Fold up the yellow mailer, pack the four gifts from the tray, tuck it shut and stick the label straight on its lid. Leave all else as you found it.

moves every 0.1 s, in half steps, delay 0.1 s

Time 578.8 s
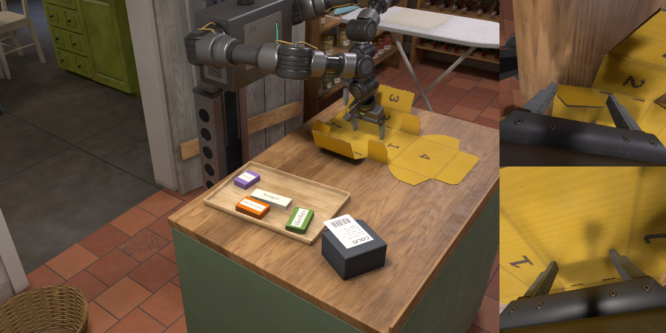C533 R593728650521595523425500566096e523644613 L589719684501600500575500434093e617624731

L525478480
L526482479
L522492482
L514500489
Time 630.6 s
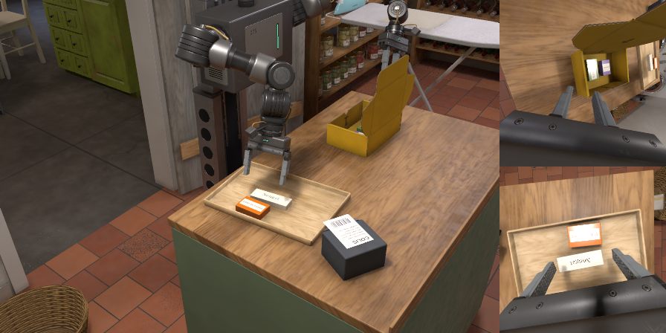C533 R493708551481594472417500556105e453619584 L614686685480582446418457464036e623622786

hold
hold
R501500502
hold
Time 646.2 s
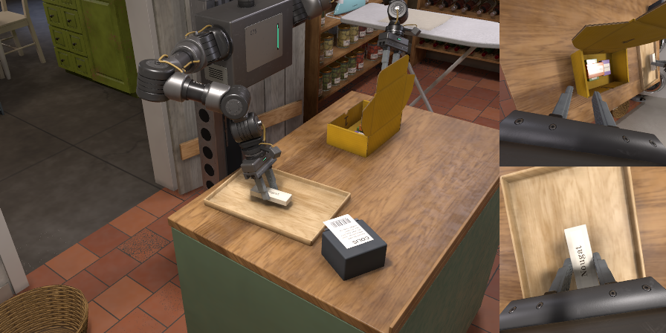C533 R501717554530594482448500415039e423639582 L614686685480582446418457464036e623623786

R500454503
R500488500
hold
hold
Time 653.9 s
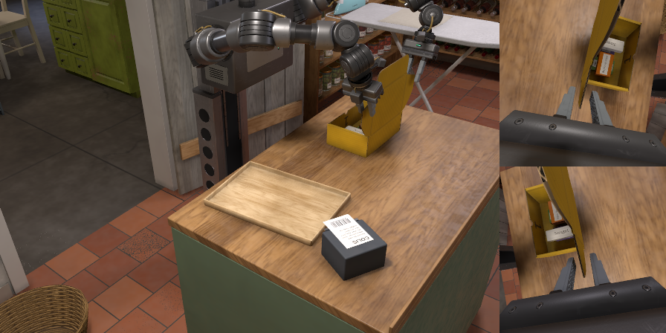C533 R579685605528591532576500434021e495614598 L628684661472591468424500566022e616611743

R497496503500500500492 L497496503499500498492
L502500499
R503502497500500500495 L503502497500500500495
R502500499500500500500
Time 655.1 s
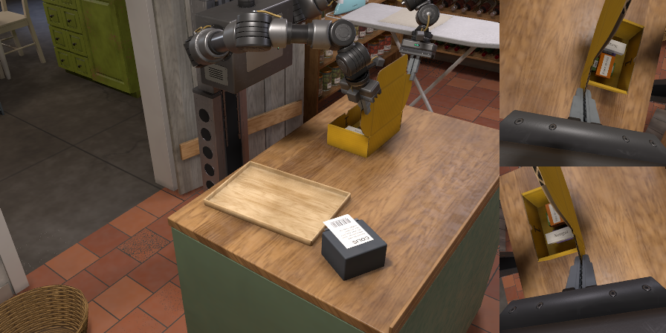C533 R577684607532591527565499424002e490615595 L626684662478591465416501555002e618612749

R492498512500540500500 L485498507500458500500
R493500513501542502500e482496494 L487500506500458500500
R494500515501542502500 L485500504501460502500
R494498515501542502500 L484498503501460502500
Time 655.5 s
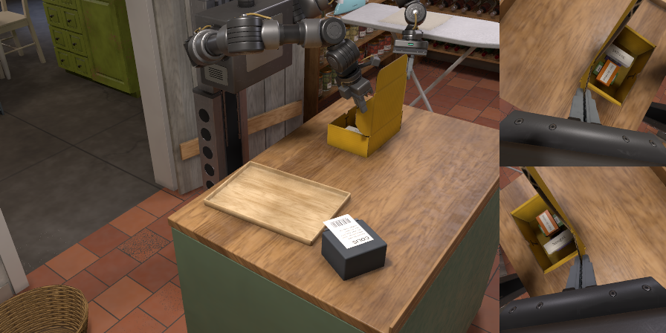C533 R576684609539591517541500409002e486615593 L623684664489591460404501528002e619613754

R494498515501540502500 L484498503500458500500
R497500515500540500500 L486500501500458500500e496488501
R497500515500540500500 L484500500500460500500
R498500517501542502500 L484500500501460502500
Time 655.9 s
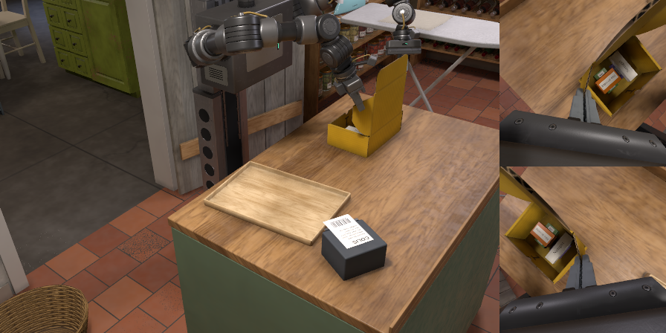C533 R575684612542590505513500401002e486614594 L620684664500591458400500500002e619611755

R498500517501542502500 L483498498501458502500
R500500516500540503500 L485498497500458500500
R503498516500540503500 L486498496500460500500
R503500516501540502500 L485498494500460500500
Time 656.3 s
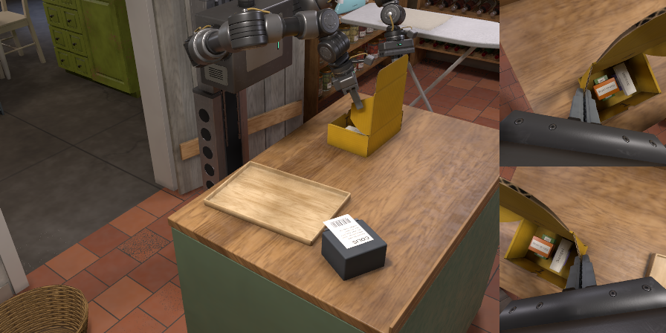C533 R575684615542591493484500401002e491612597 L617684664512591460404500471002e617609751

R503500516500540500500 L485498494500460500500
R504500515500540500500 L487500493500458500500
R506498513501542502500e540476542 L487498493500460500500
R509498514501542502500e539466551 L488498492500460500500
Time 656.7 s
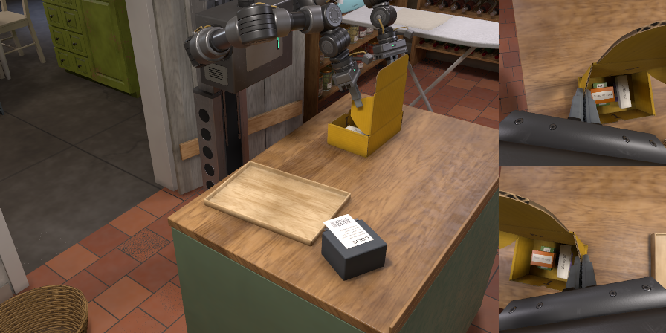C533 R576684618538591482457500410002e498609603 L615684662523591465417500445002e613607743

R509500514498542501500e538464556 L488498492500458500500
R505502516499538498500e534466555 L487500493499460498500
R488512523492528491500e519476536 L475512507490472490500
R470526532485514481500e511488520 L462526523483486483500e490494488
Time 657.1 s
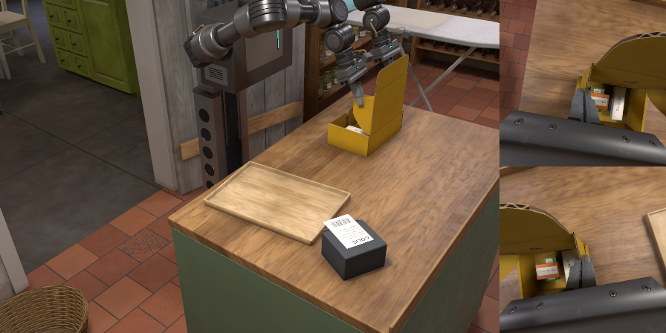C533 R577684621532590472433500425002e504602614 L612684661533590472435500424002e609604735

R455544539480504475500 L455542537478496476500e486494483
R453558541479498474500e535502533 L455558539477502475500e473490460
R454576535481494480500e555508555 L459574538483506475500e467506434
R460582527483492488500e568524561 L467580532489508480500e458518413
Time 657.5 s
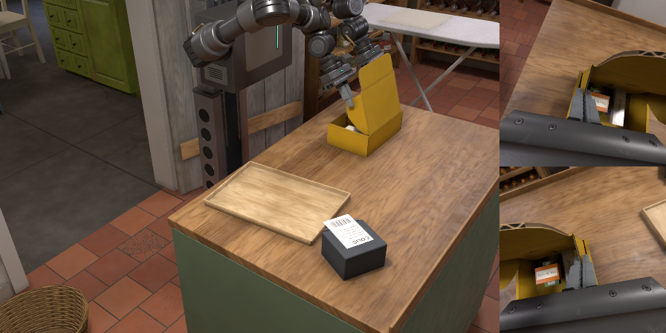C533 R569691628548576456432502427003e511602621 L604692668549576458437498422003e604603727

R476562515492494496500 L480560519497506490500e467518434
R493532504
hold
R500508500503500503500
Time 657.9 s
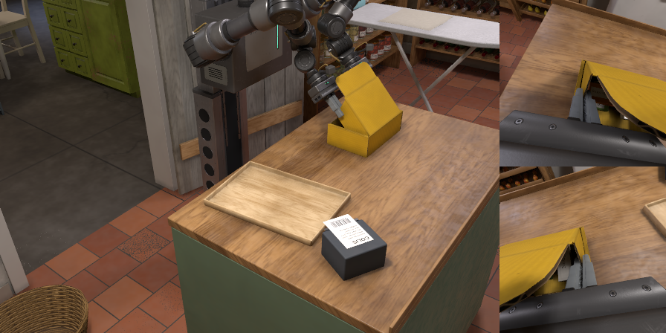C533 R565700631553570453434500425002e517605627 L600700671554570453435499424002e599605719

R500508500 L501504502504502502500
hold
L500504500
hold
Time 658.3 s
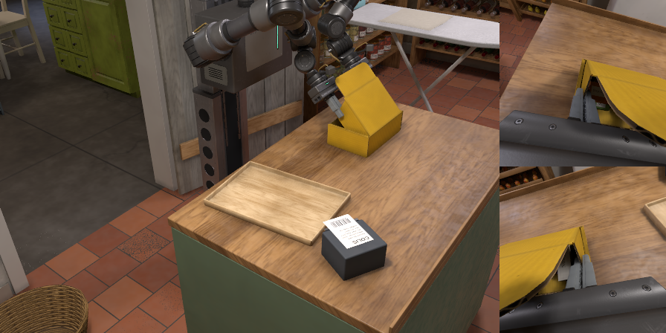C533 R565700631553570453434500425002e517605627 L600700671553571453434500425002e599605719

L500504500501500502512
hold
hold
hold
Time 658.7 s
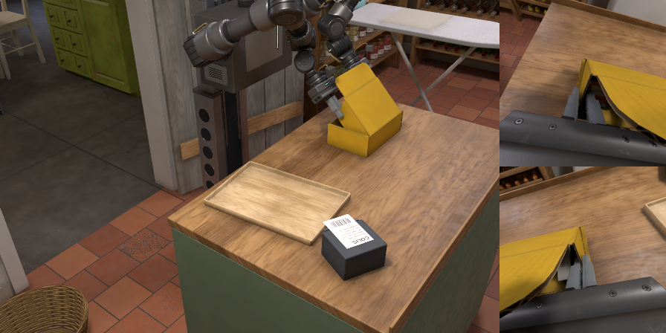C533 R565700631553570453434500425002e517605627 L600701671553571454434500425014e599606719

L489484509
L466452528e441424507
L472436548503500503500e449408539
L509444562507500505500e512436596
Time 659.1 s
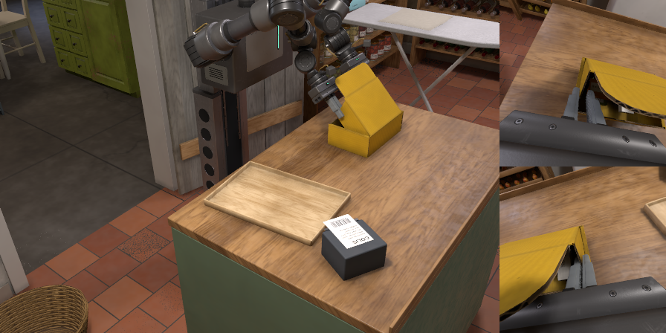C533 R565700631553571453434500425002e517605627 L596693677553571454434500425014e592594721

L548454549510500512505e569476642
L567454515515500519500e574496648
L562446481520500525512e549502610
L546448458524502527500e521502558
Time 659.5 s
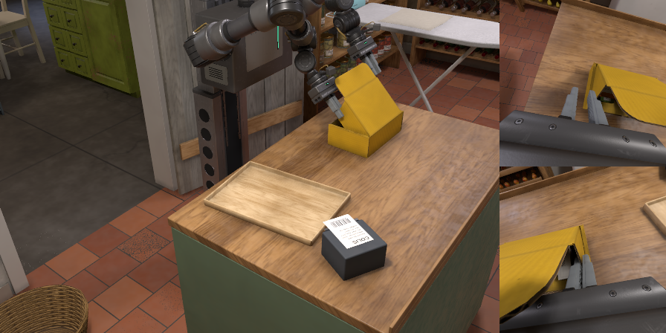C533 R565701631553571453434500425002e517605626 L606684681544581462434500425026e604592747

L520458442524502527511
L495478427524500527500
L472496422523500525507
L461504421523500525500
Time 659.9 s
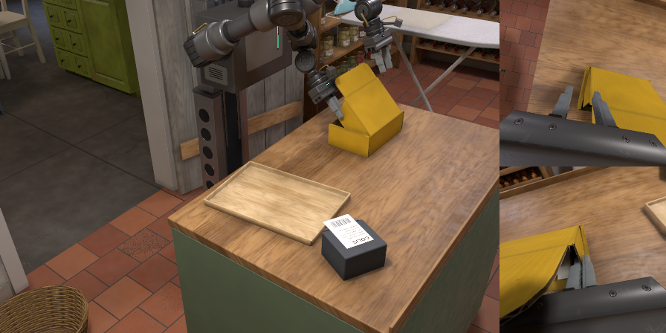C533 R565701631553571453434499425002e517605626 L607678668527593476434500425044e602592740

L447512429523500525500
L429522439520500525500
L429530460516500520500
L447532486513500515500
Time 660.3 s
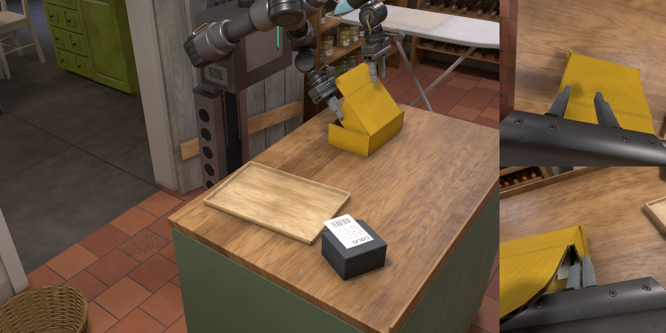C533 R565701631553571453434499425002e517605627 L594682655511599491433500425044e595597722

R500502500503500500512 L471524503508500509500
R500502500 L488512504504500505500
hold
R500500500500500500500
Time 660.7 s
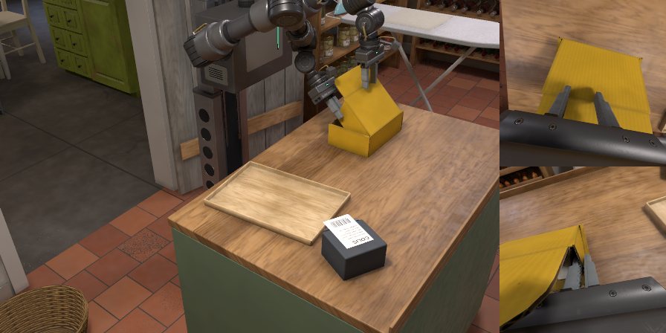C533 R565701631553571454434500425014e517605626 L591685656506600494433500425044e595599720

R500500500
hold
R487482513e495468525
R464452532e481426559
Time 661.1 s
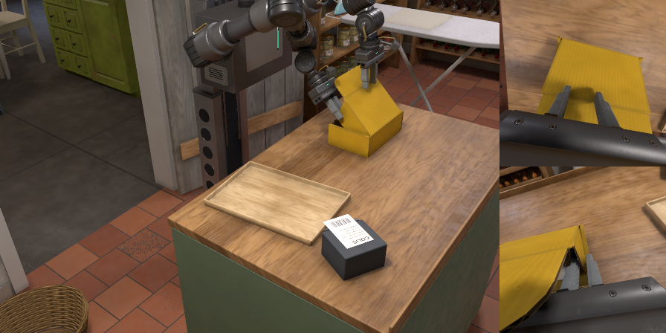C533 R564700632553571454434500425014e517604627 L591685655506600494433500425044e595599720

R444436520501500502500e454416535
R431442479505502506500e417438465
R441462437512494508525e381478386 L492510506
R460486416521482506500e347524331 L482530510e508506504
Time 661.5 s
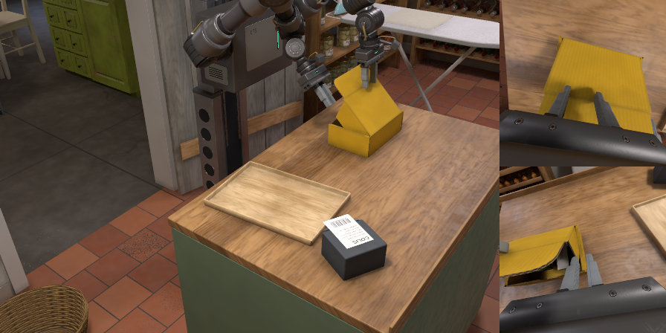C533 R553689630551574457435500424014e502591623 L590685657506600494433500425044e595599720

R491504422524474504540 L476546515e513512503
R522512441523472502540 L474552519
R556514462521472504540 L479554522
R586520476519474505535 L484556521
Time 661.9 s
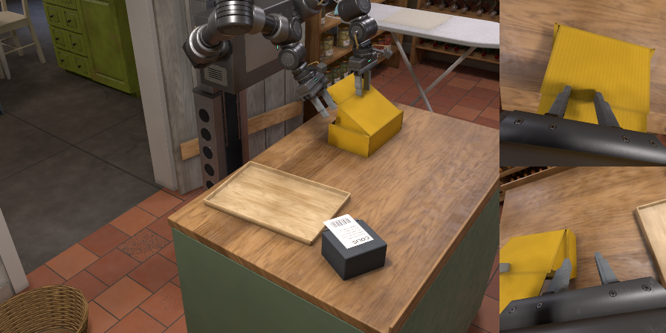C533 R555691617555581479450512414058e478605595 L585695660507600494433500425044e598603720

R605526484519476505540 L488558517
R611528487519478505500e549550494 L493560511
R605530499521476506519 L495548507
R597532521522476505500 L497526503
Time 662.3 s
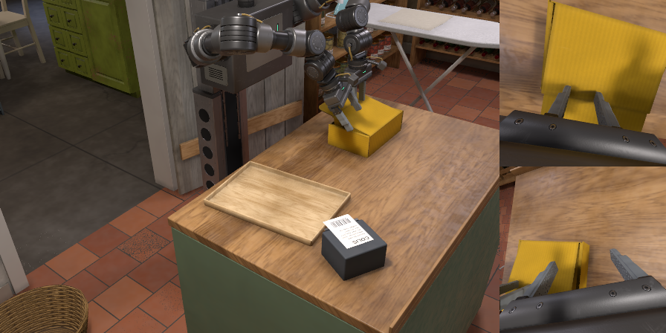C533 R577696614553585500463523410106e485617592 L583706662506600494433500425044e601609717

R588536547523474507500
R580538566525472505500 L498500501
R575540576526470507500
R574542581526472507500
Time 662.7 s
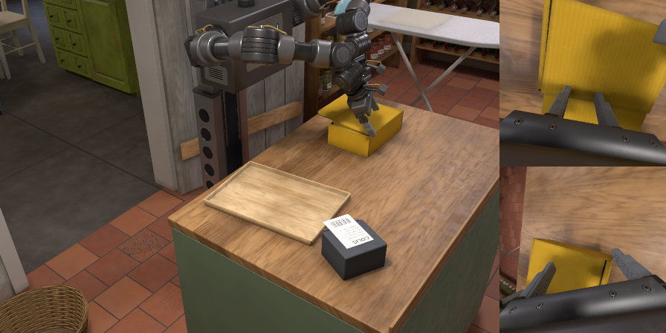C533 R593704625546585525479538410106e501627597 L583707662506600494433500425044e601610717

R557540570521478506500
R529538548
R506536529
R498536523
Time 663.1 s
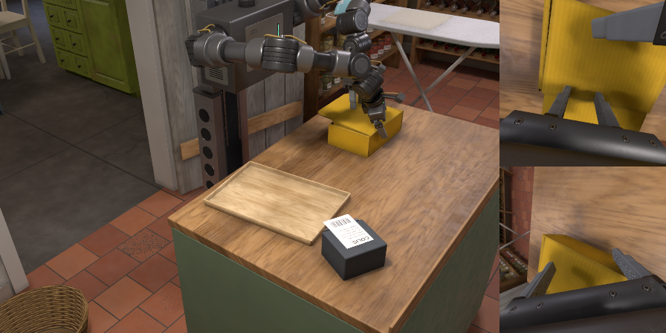C533 R601712636541584537487545412106e511636603 L583707662506600494433500425044e601610717

R498528517502500499500
R499516511
R499510506
hold
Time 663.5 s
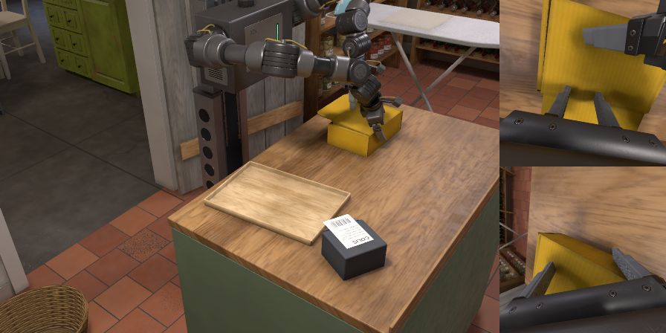C533 R601714637541583538488546412106e512638603 L583707662506600494433500425044e601610717

R498506504498500501500
hold
R500506503
R500506503
L503498500
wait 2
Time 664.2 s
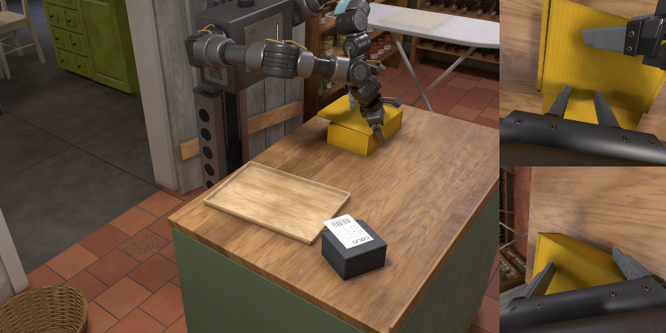C533 R601715638541583538488547412106e512638603 L583707662506600494433500425044e601610717

hold
R501508504e505494506 L477488526495500494500
R501510507 L452476549489500486500
R501508507 L438482563483500483500
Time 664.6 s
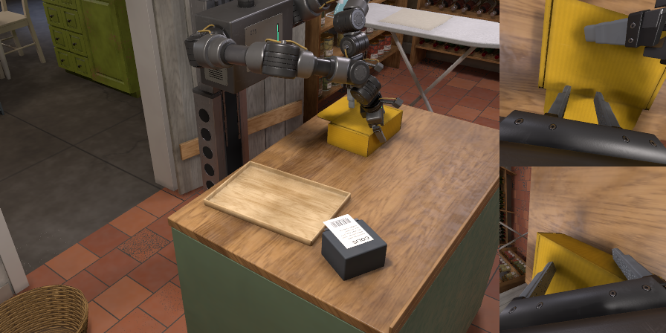C533 R601715638541583539488547413106e512638603 L579705667511599491433501425044e600606719

L440504559483500483500e471472490
R501508502 L459538538490500488500
L480562516
L492570506
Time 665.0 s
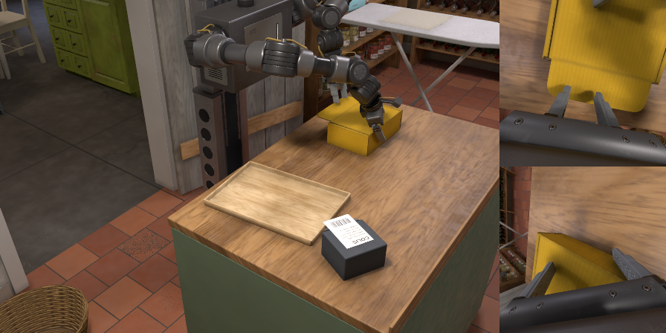C533 R601715638541583538488547412106e512638603 L570710675520597483434500425044e596606714

L498564504
L498566504501502502500
L500564503
L501544502
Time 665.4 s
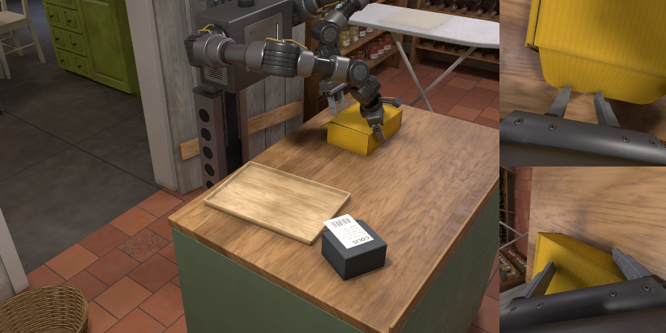C533 R601715639541582539488547413106e512638603 L569722676520596483433500426044e598616709

R502506499 L503518497
R502492499 L511484491499500498500e499482508
R502476499 L517460486495500497500e493460516
R500468503 L524446478491500492500e490452519
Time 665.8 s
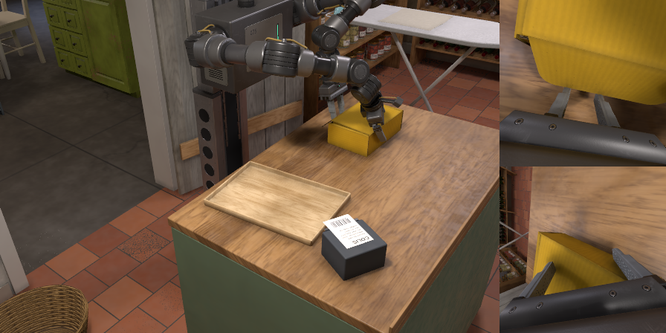C533 R602713638541583538488547412107e512636603 L570721675520596482433500426044e597615709

R497468505 L527444473487500487500
R495474507 L530446470487500485500
R495478504498502501500 L533452468486500483500
R497486503 L536460465486500483500
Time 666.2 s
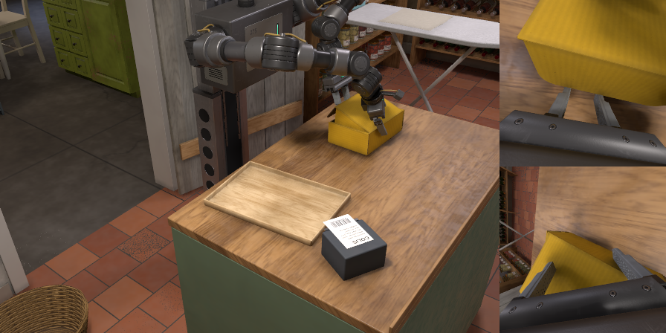C533 R601708638541583538487546412107e511633604 L576711670529592475433500426044e595607712

R498490501 L536470468486500486500
L525482480
L514490489496498495500
L507496496
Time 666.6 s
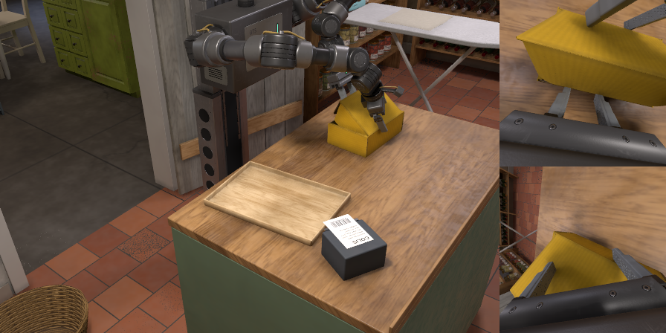C533 R601706638542583538487547412106e511632603 L580708666534589469433500426045e594606712

hold
hold
R497508503497500503500 L514496491498500501500
R497508500497502503500 L523496484498502501500
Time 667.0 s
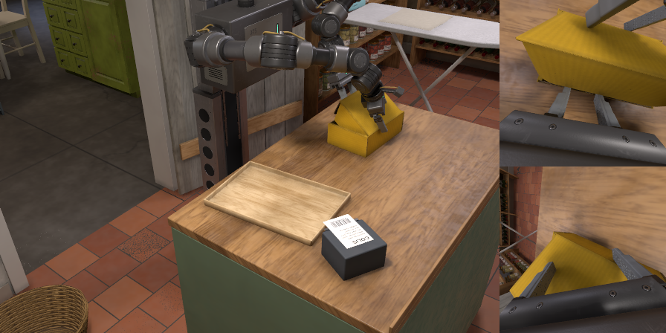C533 R601706638542582538486547413106e511632603 L580708666534589469432500426045e595606713

R497510500497502503500 L528496480501504502500
R496512501497502503500 L528498480501504502500
R494518502 L521510485501502502500
R494524502 L515522490501500502500
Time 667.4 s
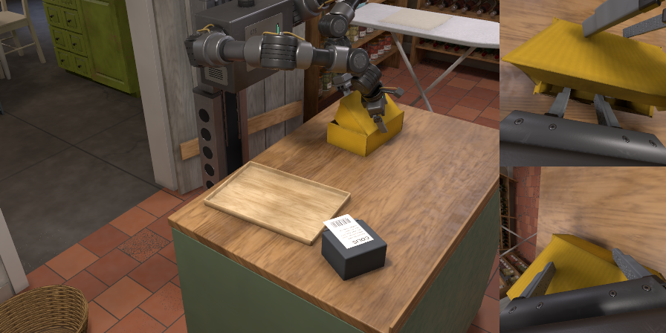C533 R602707637543582536484547413106e510633603 L585709662532590470430500428044e598609715

R495528504 L511530494503498503500
R495528504 L509530495
R495522504 L507518496
L503502497500500500500
